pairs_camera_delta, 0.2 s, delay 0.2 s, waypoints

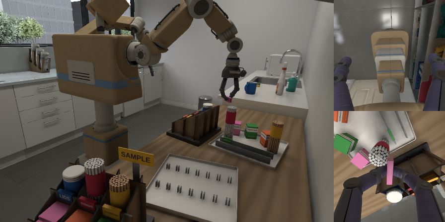R 291 -64 957, -2 95 32, -94 9 -32, 3, tips 0 -9 145, 0 10 146. L -156 -252 1338, -3 95 32, 85 19 -49, 126, tips 0 75 146, 0 -74 147. Base. Camera 1309, 3 -95 -32

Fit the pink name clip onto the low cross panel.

R: position x=-59 y=-16 z=+74 rotation rx=-0.4 ry=+22.8 rz=+8.3 grip=-3 thumb thumb_x=+0 thumb_y=+21 thumb_z=-12 index index_x=+0 index_y=-33 index_z=-20 | L: position x=+1 y=+0 z=+0 rotation rx=+0.0 ry=+0.0 rz=-0.1 | base forward=+0 left=+1 turn_left=+0.0
